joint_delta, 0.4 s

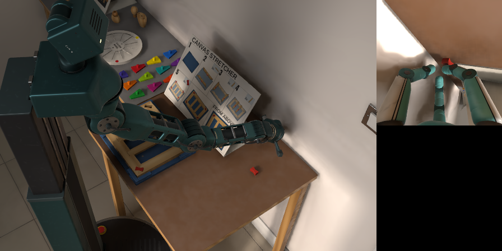R joints -17 43 35 22 -25 -147, 660 296 35, 12 70 -71, -97 22 6, 18, tips 0 -18 152, 14 8 152, -16 9 153. Torso joints 662. Base. Camera 244 -859 1457, 5 64 -76, 100 -8 0

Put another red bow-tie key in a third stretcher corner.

R550442614532430454503t500500500i504503502m500500500 B500500500
